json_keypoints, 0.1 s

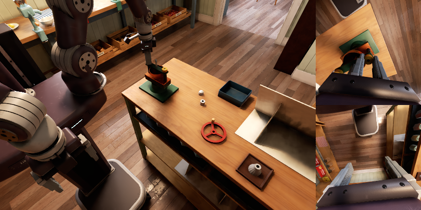R 285 -9 265, 0 0 -100, 0 100 0, 94. L 0 547 175, -1 0 -100, -76 66 1, 27. Base. Camera 579 22 693, -48 46 -75, 75 66 -7
{"right": {"points": [285.4, -9.0, 385.1, 285.3, -66.2, 265.2, 285.3, 47.8, 265.0]}, "left": {"points": [0.1, 546.5, 294.9, -18.1, 562.4, 175.0, 17.2, 531.7, 174.7]}, "base": [0.0, 0.0, 0.000]}

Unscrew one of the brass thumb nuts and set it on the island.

{"right": {"points": [285.3, -9.1, 385.1, 285.2, -66.2, 265.2, 285.2, 47.8, 265.1]}, "left": {"points": [0.7, 547.1, 294.9, -10.3, 550.1, 175.1, 9.4, 546.0, 174.8]}}
